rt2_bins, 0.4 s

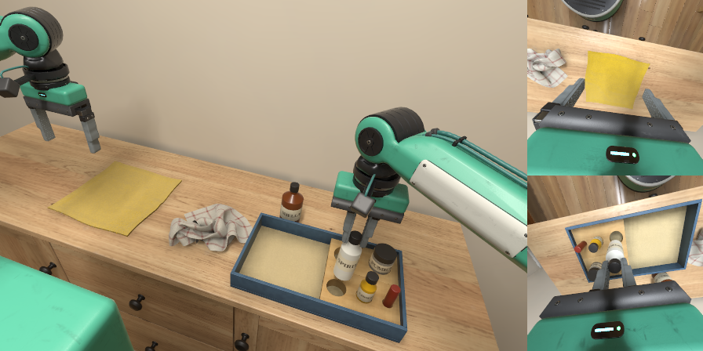R 495 -330 161, 0 -1 -100, 0 100 -1, 21. L 480 273 226, 0 0 -100, 0 100 0, 110. Base. Camera 71 -267 561, 78 22 -58, 32 -95 7

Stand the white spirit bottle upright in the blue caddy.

0 118 130 119 128 128 128 215 128 128 128 128 128 128 0 128 128 128
